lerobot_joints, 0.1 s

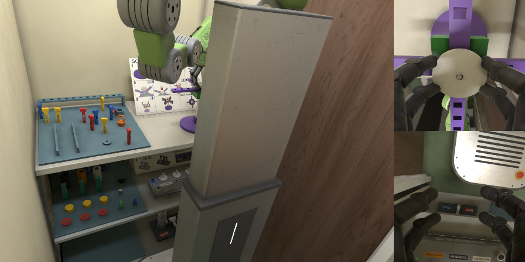R joints -4 -15 -5 81 155 88 58, 215 -186 665, -21 0 -98, -17 99 3, 50, tips 18 -33 147, 18 33 147, -18 33 147, -18 -33 147. L joints -47 27 54 25 131 133 -96, 461 -204 1072, 0 0 -100, -6 -100 0, 48, tips 19 32 146, 18 -33 146, -18 -31 146, -18 33 146. Torso joints 834. Base. Camera -535 403 1469, 74 -46 -49, -46 -88 13
{"right_j1.pos": -3.9, "right_j2.pos": -14.9, "right_j3.pos": -4.6, "right_j4.pos": 81.3, "right_j5.pos": 155.0, "right_j6.pos": 87.7, "right_j7.pos": 58.1, "right_grip.pos": 40, "right_thumb_x.pos": 18.1, "right_thumb_y.pos": -32.7, "right_thumb_z.pos": 146.7, "right_index_x.pos": 18.4, "right_index_y.pos": 33.2, "right_index_z.pos": 146.7, "right_middle_x.pos": -18.4, "right_middle_y.pos": 33.2, "right_middle_z.pos": 146.6, "right_ring_x.pos": -18.4, "right_ring_y.pos": -33.0, "right_ring_z.pos": 146.8, "left_j1.pos": -46.6, "left_j2.pos": 26.6, "left_j3.pos": 53.9, "left_j4.pos": 25.0, "left_j5.pos": 130.8, "left_j6.pos": 133.1, "left_j7.pos": -95.8, "left_grip.pos": 38, "left_thumb_x.pos": 18.6, "left_thumb_y.pos": 31.6, "left_thumb_z.pos": 145.8, "left_index_x.pos": 18.4, "left_index_y.pos": -32.7, "left_index_z.pos": 146.0, "left_middle_x.pos": -18.4, "left_middle_y.pos": -31.0, "left_middle_z.pos": 145.6, "left_ring_x.pos": -18.4, "left_ring_y.pos": 33.5, "left_ring_z.pos": 145.9, "t1.pos": 833.9, "forward.pos": 0.0, "left.pos": 0.0, "turn_left.pos": 0.0}

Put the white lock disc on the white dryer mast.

{"right_j1.pos": -3.9, "right_j2.pos": -14.9, "right_j3.pos": -4.6, "right_j4.pos": 81.3, "right_j5.pos": 155.0, "right_j6.pos": 87.8, "right_j7.pos": 58.1, "right_grip.pos": 40, "right_thumb_x.pos": 18.0, "right_thumb_y.pos": -32.7, "right_thumb_z.pos": 146.7, "right_index_x.pos": 18.4, "right_index_y.pos": 32.9, "right_index_z.pos": 146.6, "right_middle_x.pos": -18.4, "right_middle_y.pos": 33.0, "right_middle_z.pos": 146.6, "right_ring_x.pos": -18.4, "right_ring_y.pos": -33.9, "right_ring_z.pos": 146.5, "left_j1.pos": -46.6, "left_j2.pos": 26.2, "left_j3.pos": 53.4, "left_j4.pos": 25.5, "left_j5.pos": 131.2, "left_j6.pos": 132.5, "left_j7.pos": -95.4, "left_grip.pos": 26, "left_thumb_x.pos": 18.1, "left_thumb_y.pos": 13.6, "left_thumb_z.pos": 140.8, "left_index_x.pos": 18.4, "left_index_y.pos": -3.3, "left_index_z.pos": 136.4, "left_middle_x.pos": -18.4, "left_middle_y.pos": -4.9, "left_middle_z.pos": 137.5, "left_ring_x.pos": -18.4, "left_ring_y.pos": 4.4, "left_ring_z.pos": 137.8, "t1.pos": 833.9, "forward.pos": -0.1, "left.pos": 0.1, "turn_left.pos": 0.0}
